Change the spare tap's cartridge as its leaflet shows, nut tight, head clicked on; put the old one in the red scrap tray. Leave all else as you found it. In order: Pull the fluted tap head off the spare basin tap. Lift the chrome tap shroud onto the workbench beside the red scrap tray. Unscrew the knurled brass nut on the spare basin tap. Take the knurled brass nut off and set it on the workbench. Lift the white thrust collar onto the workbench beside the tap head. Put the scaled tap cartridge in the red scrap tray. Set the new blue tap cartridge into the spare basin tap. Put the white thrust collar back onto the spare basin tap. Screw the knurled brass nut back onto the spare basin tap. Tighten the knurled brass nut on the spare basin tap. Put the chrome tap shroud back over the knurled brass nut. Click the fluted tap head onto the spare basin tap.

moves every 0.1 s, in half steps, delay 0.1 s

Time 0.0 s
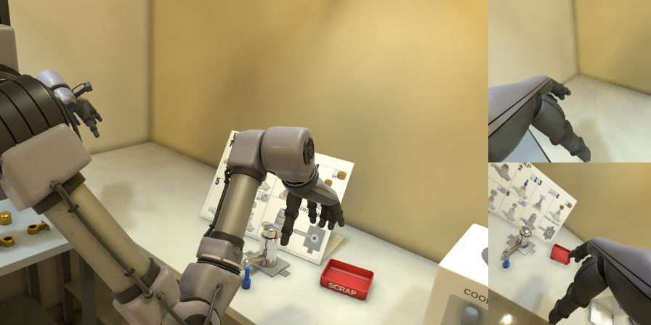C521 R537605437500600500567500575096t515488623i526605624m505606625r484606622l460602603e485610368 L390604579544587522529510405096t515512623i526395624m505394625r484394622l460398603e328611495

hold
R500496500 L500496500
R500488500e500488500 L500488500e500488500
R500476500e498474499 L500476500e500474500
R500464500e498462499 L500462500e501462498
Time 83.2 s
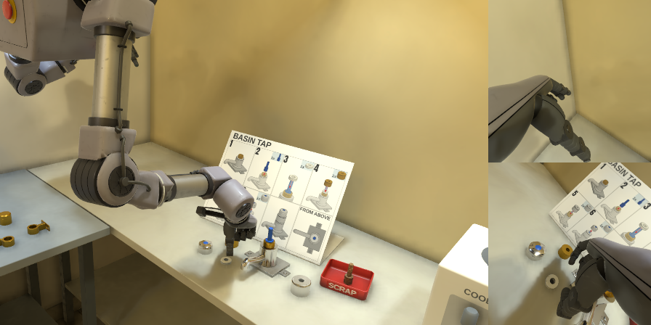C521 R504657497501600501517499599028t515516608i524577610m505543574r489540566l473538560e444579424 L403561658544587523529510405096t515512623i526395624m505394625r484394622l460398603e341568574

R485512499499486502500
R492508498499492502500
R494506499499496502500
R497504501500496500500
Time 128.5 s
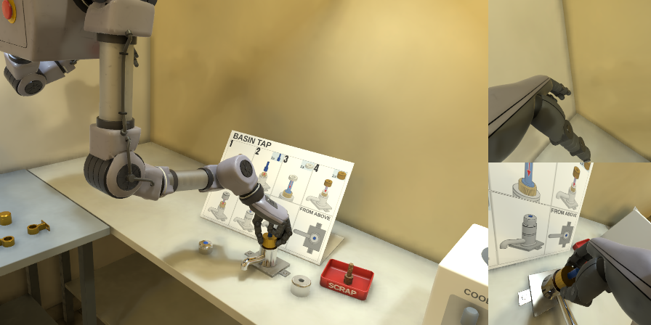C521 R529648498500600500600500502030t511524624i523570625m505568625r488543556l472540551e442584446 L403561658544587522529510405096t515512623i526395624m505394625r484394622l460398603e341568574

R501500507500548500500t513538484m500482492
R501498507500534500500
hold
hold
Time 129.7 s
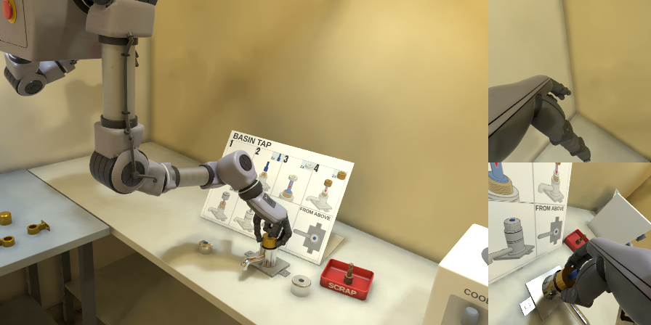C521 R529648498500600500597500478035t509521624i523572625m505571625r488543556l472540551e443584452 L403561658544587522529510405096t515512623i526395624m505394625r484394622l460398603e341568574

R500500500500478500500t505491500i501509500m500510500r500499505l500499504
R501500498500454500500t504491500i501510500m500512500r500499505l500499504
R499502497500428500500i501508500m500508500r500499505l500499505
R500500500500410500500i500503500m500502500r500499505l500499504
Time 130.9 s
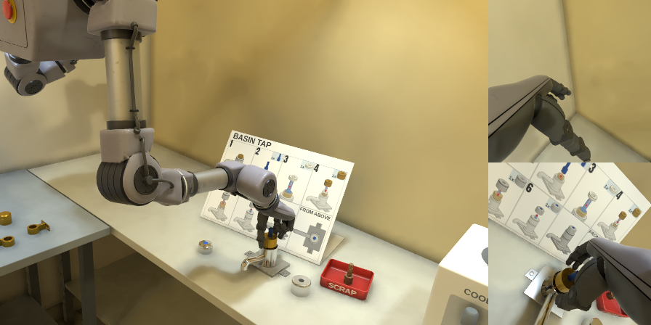C521 R529648499500600500563500578058t515510624i524583625m505583625r489540566l473538559e454580429 L403561658544587522529510405096t515512623i526395624m505394625r484394622l460398603e341568574

R501488498
R501474498
R500456500
R500446500
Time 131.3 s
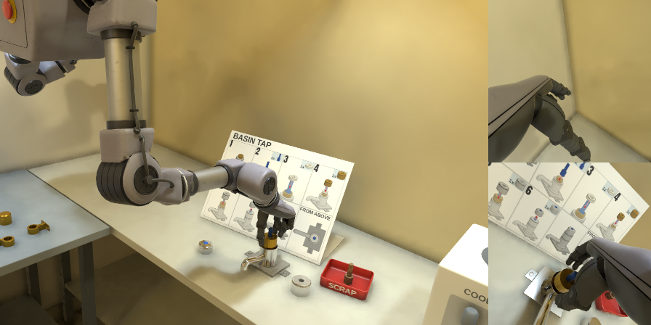C521 R529645498500600500563500578058t515510624i524583625m505583625r489540566l473538559e454580428 L403561658544587522529510405096t515512623i526395624m505394625r484394622l460398603e341568574

R501442498
R505448494500498500500t500499500i500502500m500501500
R509468491499494497500t500497500i500504500m500503500
R512490484498488495500
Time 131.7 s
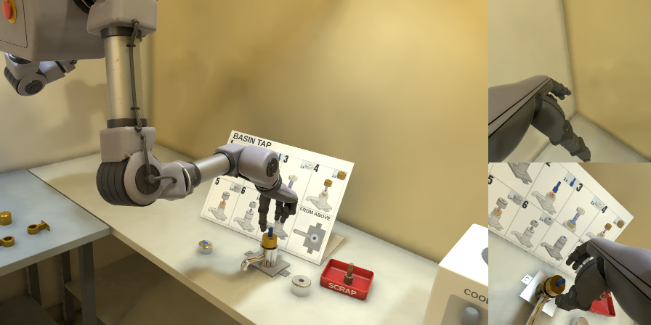C521 R529634498500600500562500578059t515510624i524584625m505583625r489540566l473538559e456578423 L403561658544587522529510405096t515512623i526395624m505394625r484394622l460398603e341568574

R517516473496480489500
R526532459493472486500m500501500
R532542451494468484500
R535544450494468484500
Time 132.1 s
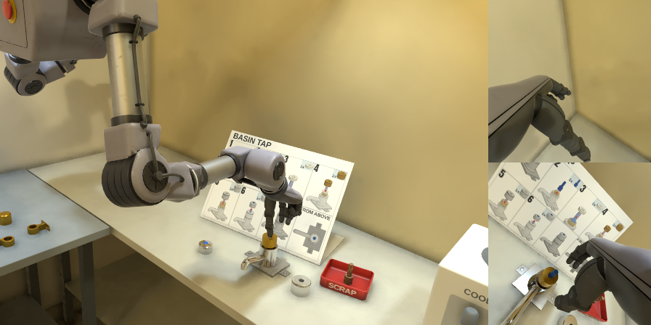C521 R533636492507600497551498586064t515507624i524587625m505586625r489540566l473538559e460575417 L403561658544587522529510405096t515512623i526395624m505394625r484394622l460398603e341568574

R536544448493468481500
R536544448493468481500
R533544449493468483500
R531540453494470484500
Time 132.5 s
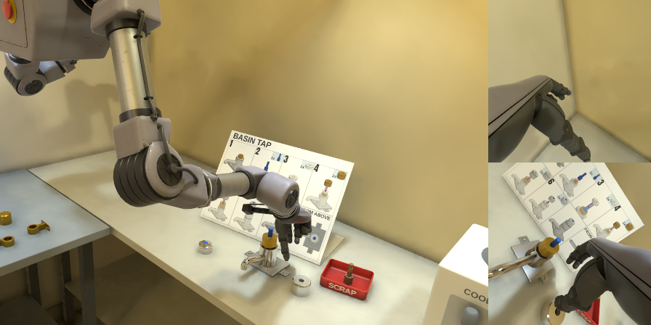C521 R541645482521598496529497596065t515507624i524587625m505587625r489540566l473538559e467570412 L403561658544587522529510405096t515512623i526395624m505394625r484394622l460398603e341568574

R525534461495474487500
R518524471495482491500
R513516482496488494500
R510510489498492495500
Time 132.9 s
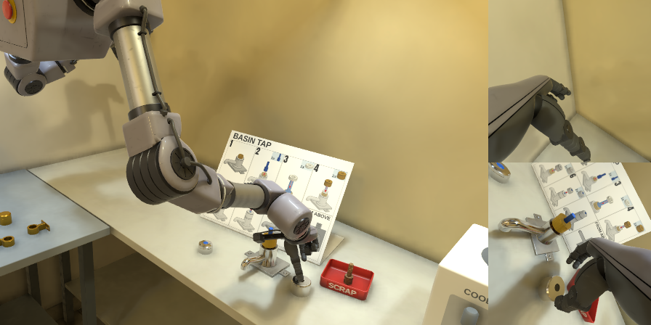C521 R547652473530595497511499599065t515507624i524587625m505587625r489540566l473538559e472568410 L403561658544587522529510405096t515512623i526395624m505394625r484394622l460398603e341568574

R505506494
R502504496500498500500
hold
hold
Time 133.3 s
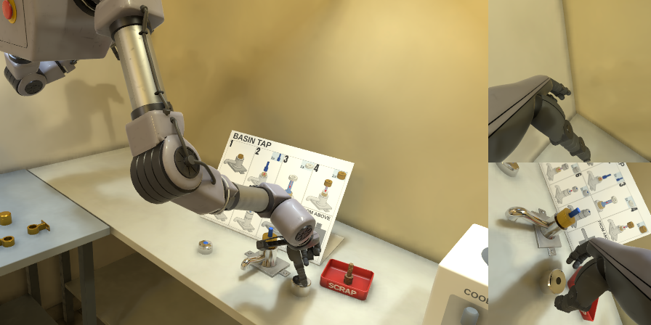C521 R548654472533595498507500600065t515507624i524587625m505587625r489540566l473538559e473567411 L403561658544587523529510405096t515512623i526395624m505394625r484394622l460398603e341568574

hold
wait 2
R496508498t501502500
R494516499t501508500i500497500m500497500r500500499
R494528499t500503500i500499500m500499500r500499500
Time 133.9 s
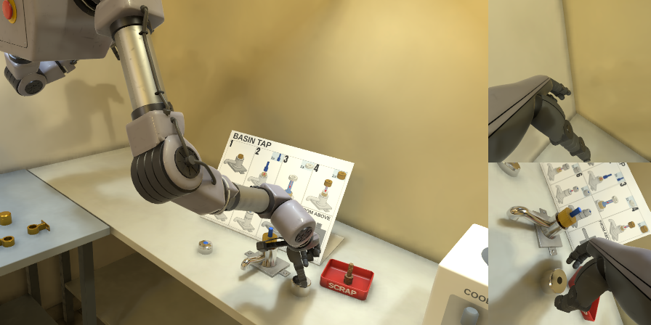C521 R548655471532595498507500600064t515508624i524587625m505586625r489540566l473538559e473568411 L403561658544587523529510405096t515512623i526395624m505394625r484394622l460398603e341568574

R494536499t500504500i500496500m500496500
R496534500t500505500i500495500m500495500r500500501
R498524499m500495500
R500510500i500495500m500495500
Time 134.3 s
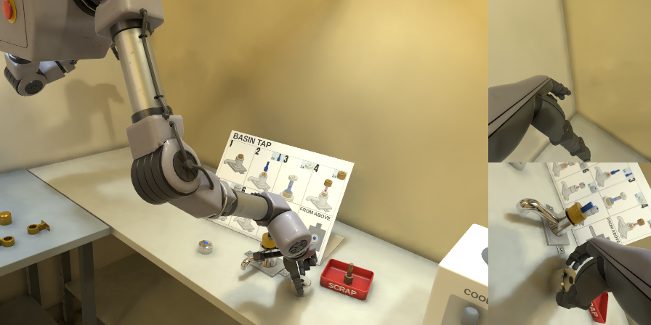C521 R547661471532595498507500600052t515514624i524582625m505581625r489540566l473538559e473570415 L403561658544587523529510405096t515512623i526395624m505394625r484394622l460398603e341568574

Rt500503500i500495500m500495500
Rt500503500i500495500m500495500
R500500500t500503500i500495500m500495500
Rt500499500i500495500m500500499
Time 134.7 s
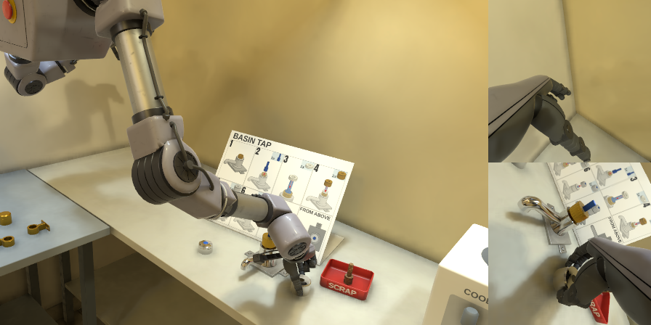C521 R547662471532595498507500600044t515517624i523576625m505576626r489540566l473538559e473571416 L403561658544587523529510405096t515512623i526395624m505394625r484394622l460398603e341568574

Ri500495500
Rt500505499i500498499m500497499
Rt501518497i500494498m500491498r500500497l500500498
Rt502528494i499489498m500486497
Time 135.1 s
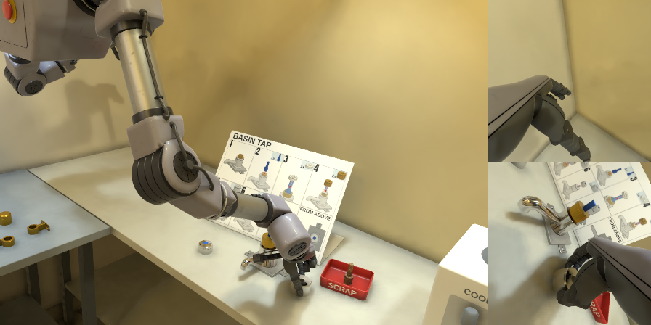C521 R547662471532595498507500600041t515517624i523573625m505575625r489540566l473538559e473571416 L403561658544587523529510405096t515512623i526395624m505394625r484394622l460398603e341568574

Rt502529493i499487497m500486496r500500497l500500498
R500498500i499486497m500485496r500500497l500500498
R500488500r500500497l500500498
R500476500r500500497l500500498
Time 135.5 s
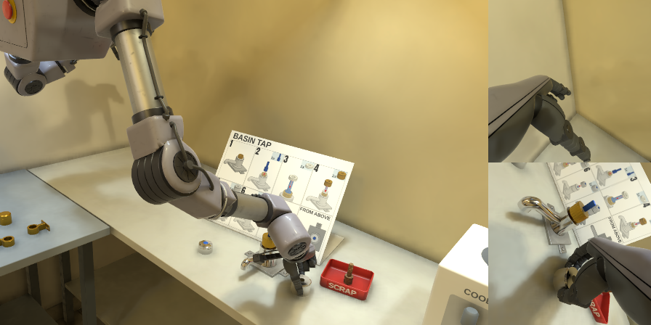C521 R547661471532595498507500600040t515519624i523573625m505574625r489540561l473538556e472570415 L403561658544587523529510405096t515512623i526395624m505394625r484394622l460398603e341568574

R497464505t503528492r500500497l500500498
R492454512
R482440525r500501497l500501498
R472430540
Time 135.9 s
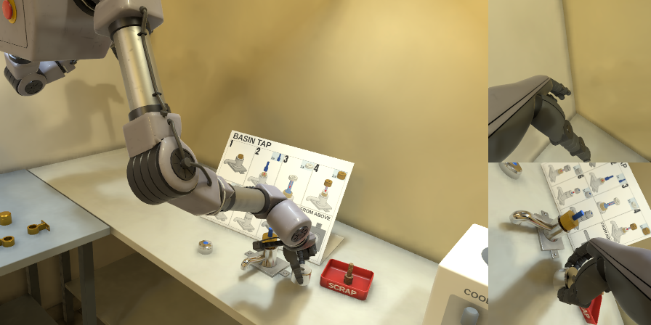C521 R546653473532595498507500600039t515519624i523573625m505575625r489540559l473538554e472568411 L403561658544587522529510405096t515512623i526395624m505394625r484394622l460398603e341568574

R464422552
R457418562r500501499l500501498
R450428567
R449446569
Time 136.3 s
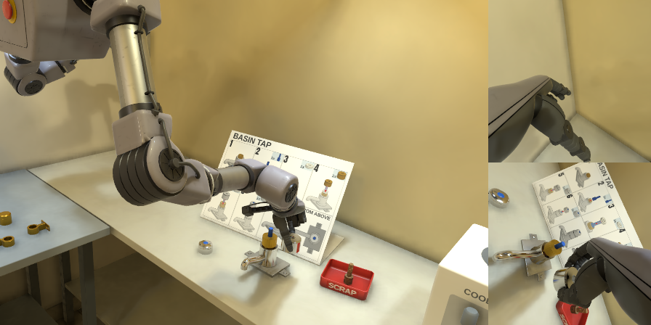C521 R538637484533595498507500600039t515519624i523573625m505575625r488542556l472540552e467567407 L403561658544587522529510405096t515512623i526395624m505394625r484394622l460398603e341568574

R456470565
R466490553
R476500537
R483504521
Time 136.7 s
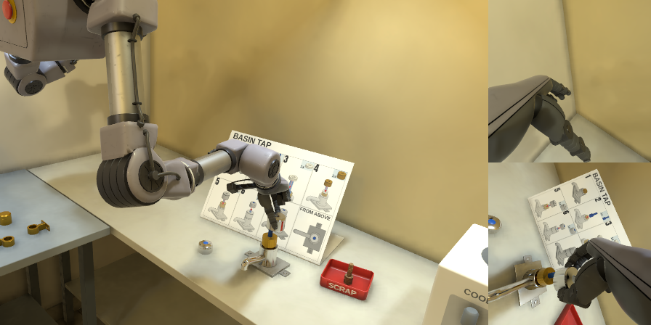C521 R529631496532595498507500600039t515519624i523573625m505575625r488542556l472540551e458574416 L403561658544587523529510405096t515512623i526395624m505394625r484394622l460398603e341568574

R493504510
R496502505
hold
hold
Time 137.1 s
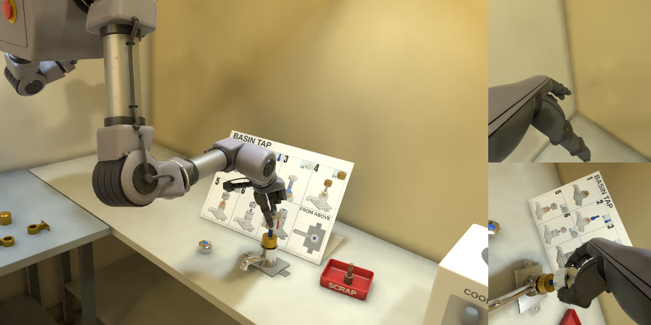C521 R527632499532595498507500600039t515519624i523573625m505575625r488542556l472540551e455577419 L403561658544587523529510405096t515512623i526395624m505394625r484394622l460398603e341568574

R500502500
hold
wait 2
R499510497
R497522496
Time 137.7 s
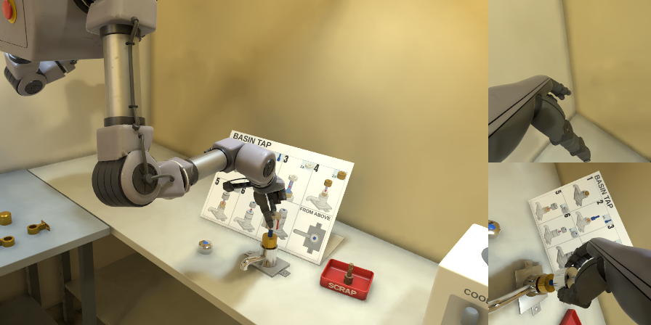C521 R527632499532595498507500600039t515519624i523573625m505575625r488542556l472540551e455577420 L403561658544587523529510405096t515512623i526395624m505394625r484394622l460398603e341568574

R497536496
R498542499
R500534500
R500522500
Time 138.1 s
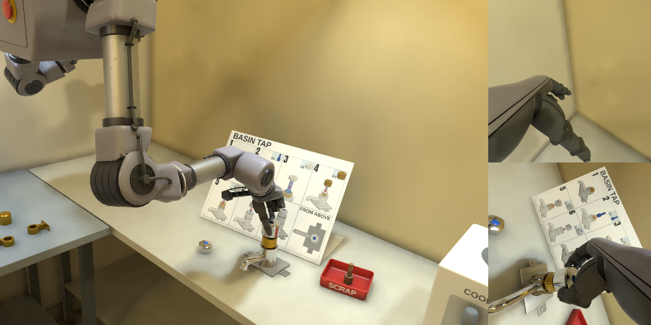C521 R527639498532595498507500600039t515519624i523573625m505575625r488542556l472540551e453578421 L403561658544587523529510405096t515512623i526395624m505394625r484394622l460398603e341568574

R500514500
R500510500
hold
hold
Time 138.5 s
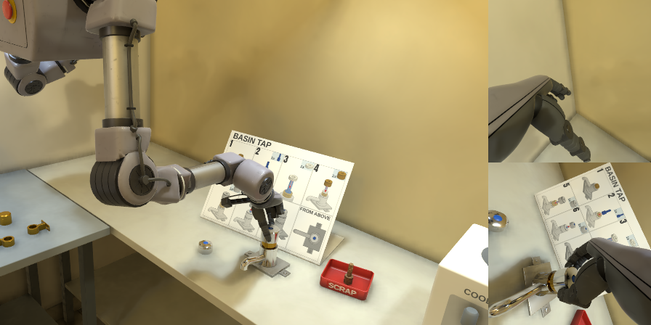C521 R527642498532595498507500600039t515519624i523573625m505575625r488542556l472540551e453578423 L403561658544587523529510405096t515512623i526395624m505394625r484394622l460398603e341568574

Rt504528493m500484495r500501500
hold
R500502500
R500506500
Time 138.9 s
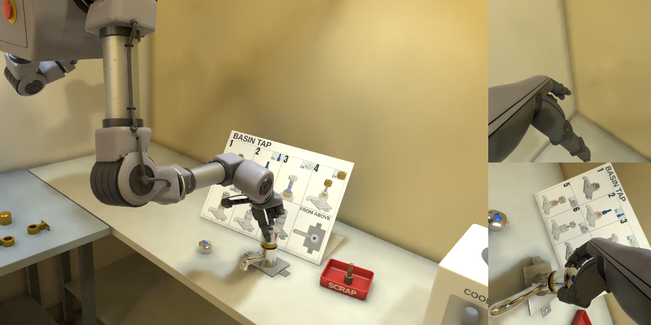C521 R527643498532595498507500600039t516519624i523573625m505574625r488543556l472540551e453578423 L403561658544587523529510405096t515512623i526395624m505394625r484394622l460398603e341568574

R500512500
R498516499
R498518499t502522495i499490498m500488496
R500516500t500507499i500497500m500496499
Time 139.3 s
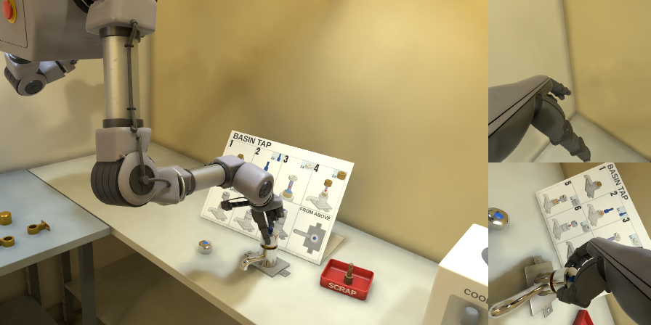C521 R527645498533595498507500600039t516519624i523573625m505574625r488543556l472540551e453579424 L403561658544587523529510405096t515512623i526395624m505394625r484394622l460398603e341568574

R500512500t500499500i500501500m500501500
hold
Ri500501500m500501500
R498502499t500499500i500501500
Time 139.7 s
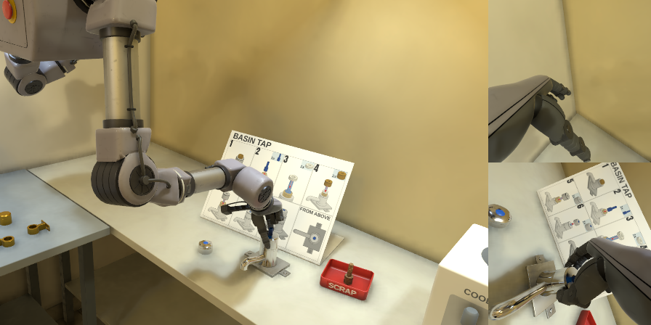C521 R527647498532595498507500600044t516516624i523575625m505576625r488543556l472540551e453579425 L403561658544587523529510405096t515512623i526395624m505394625r484394622l460398603e341568574

Rt500498500i500503500m500503500
Rt500493500i501507500m500507500r500499503l500499502
Rt500492500i501509500m500510500r500499505l500499504
Rt499495500m500506500r500499505l500499504
Ri500503500m500502500r500499505l500499505
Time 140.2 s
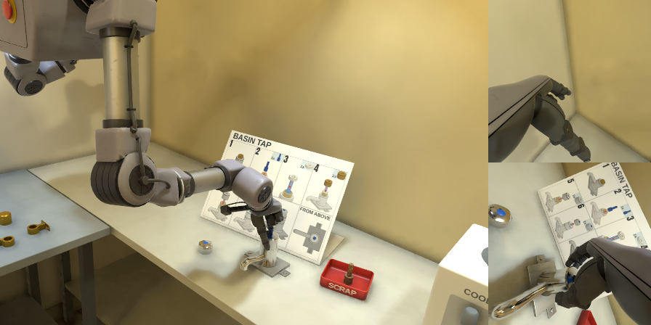C521 R527647498532595498507500600059t516510624i524583625m505584625r488542560l473539554e452579425 L403561658544587523529510405096t515512623i526395624m505394625r484394622l460398603e341568574

R500498500m500499500r500499505l500499504
R500488500r500499504l500499503
R500474500l500500502
R501456498l500500501
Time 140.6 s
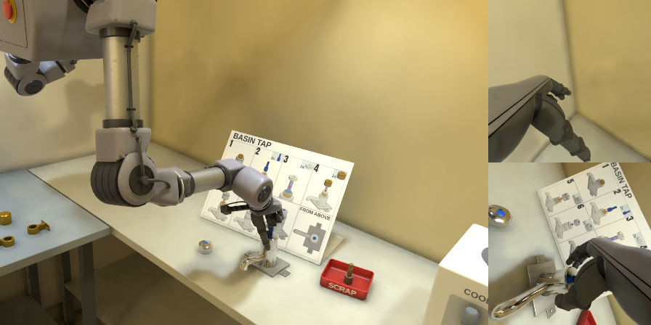C521 R527646498532595498507500600060t515509624i524584625m505585625r489541565l473538558e453579425 L403561658544587523529510405096t515512623i526395624m505394625r484394622l460398603e341568574

R500444500t500501500
R497440501
R489450504500498500500
R469480510499492502500
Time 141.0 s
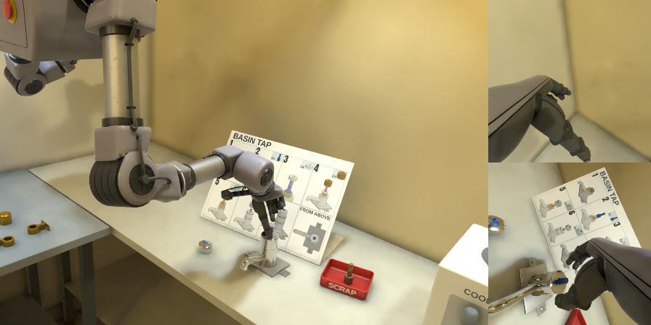C521 R527636498533595498507500600060t515509624i524584625m505584625r489540566l473538559e453577420 L403561658544587522529510405096t515512623i526395624m505394625r484394622l460398603e341568574

R450512516499486502500
R428538521501482503500
R415550524500480504500
R410554526500478504500
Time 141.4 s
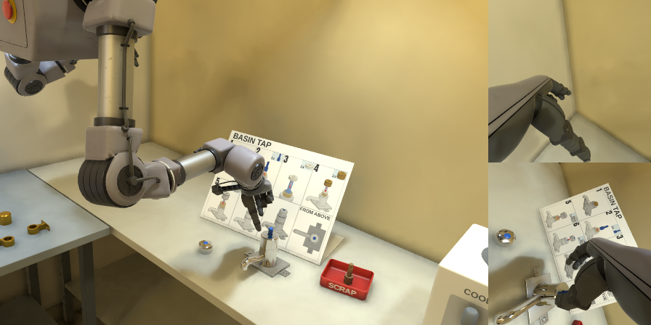C521 R517636501532595500498500600059t515510624i524584625m505584625r489540566l473538559e446578422 L403561658544587523529510405096t515512623i526395624m505394625r484394622l460398603e341568574

R411552529500478504500
R415552526498478504500
R418550523498480504500
R434540517501484503500
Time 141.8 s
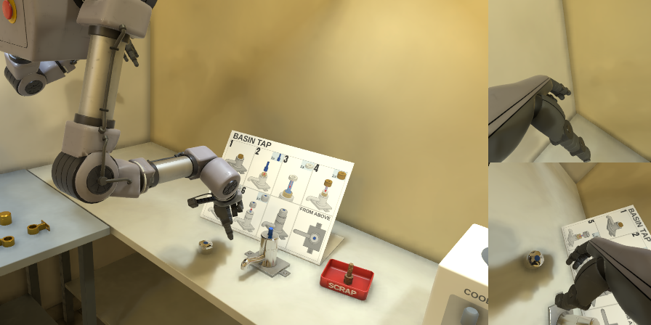C521 R496649507529596505481501598059t515510624i524584625m505584625r489540566l473538559e429580433 L403561658544587523529510405096t515512623i526395624m505394625r484394622l460398603e341568574

R452528513501488503500
R472518509501492503500
R481512507499496502500
R489506504500498500500
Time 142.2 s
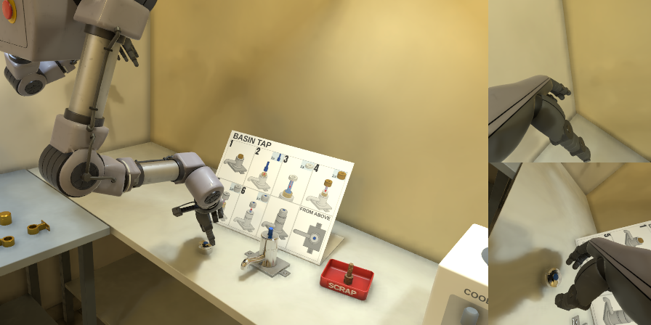C521 R487654510527596507473500596059t515510624i524584625m505584625r489540566l473538559e425580436 L403561658544587523529510405096t515512623i526395624m505394625r484394622l460398603e341568574

R495504502500498500500
hold
hold
hold
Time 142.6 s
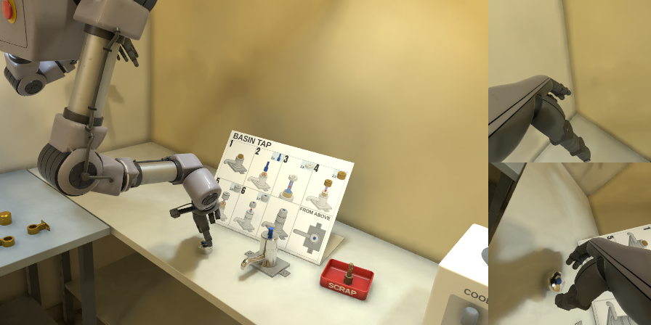C521 R486655510527596508472500596059t515510624i524584625m505584625r489540566l473538559e424580437 L403561658544587523529510405096t515512623i526395624m505394625r484394622l460398603e341568574

hold
hold
R496506498t500501500
R495516496t500508500i500496500m500496500r500500499
R494530495t500501500i500499500m500499500r500499500
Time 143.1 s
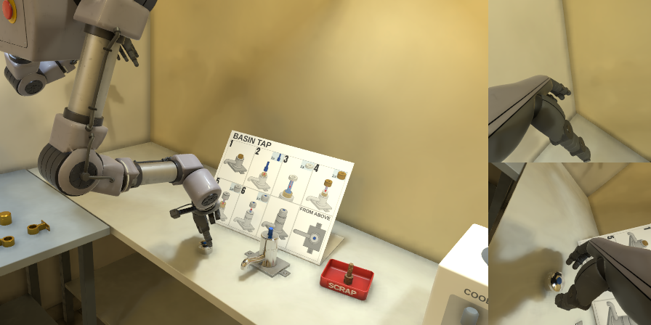C521 R486656510527596508472500596059t515510624i524584625m505584625r489540566l473538559e424580437 L403561658544587523529510405096t515512623i526395624m505394625r484394622l460398603e341568574

R497538496t500503500i500496500m500496500
R498532499t500504500i500495500m500495500r500500501
R498522499t500504500
R500510500t500504500i500495500m500495500
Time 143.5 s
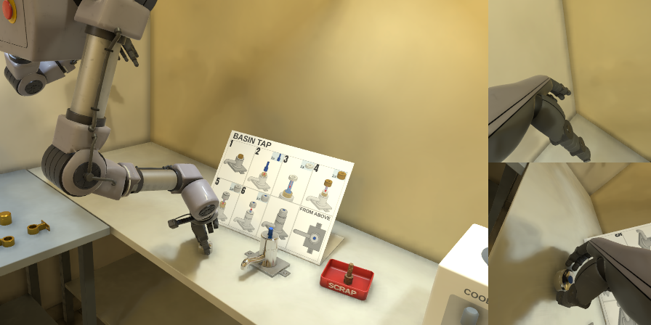C521 R485663510527596508472500596048t515516624i523579625m505579625r489540566l473538559e426580437 L403561658544587523529510405096t515512623i526395624m505394625r484394622l460398603e341568574

Rt500504500i500495500m500495500
Rt500504500i500495500m500495500
Rt500504500i500495500m500495500
Rt500504500i500495500m500495500
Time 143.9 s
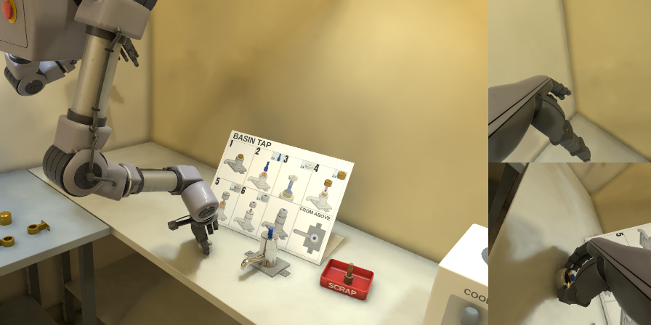C521 R485663510527596508472500596039t515519625i523574625m505573625r489540566l473538559e426580438 L403561658544587523529510405096t515512623i526395624m505394625r484394622l460398603e341568574

Rt500499500i500495500m500499500
Rt500505499i500498499m500497499
Rt501520495i499492498m500491497r500500498l500500499
Rt503535489i499485496m500484494r500500497l500500497
Rt504539485i498481495m500481492r500500497
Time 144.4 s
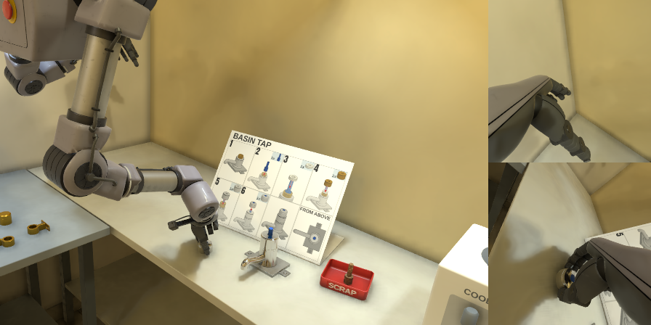C521 R485663510527596508472500596036t515521624i523572625m505571625r489540566l473538559e426580438 L403561658544587523529510405096t515512623i526395624m505394625r484394622l460398603e341568574

Rr500500497
R500488500i498480494m500480492r500500497l500500498
R501476498t505537486i498479494r500500497l500500498
R505464498r500500497l500500498
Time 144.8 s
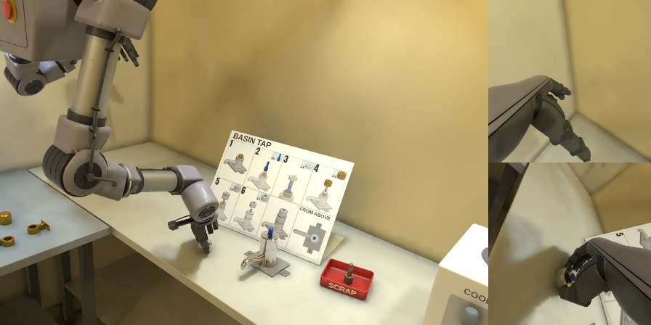C521 R485663510527596508472500596033t514523624i523572625m505571625r489540562l473538556e426580438 L403561658544587523529510405096t515512623i526395624m505394625r484394622l460398603e341568574

R512454497500502500500r500501497l500501498
R529440494500508500500
R547432489500512500500r500501498l500501498
R562422485499514502500
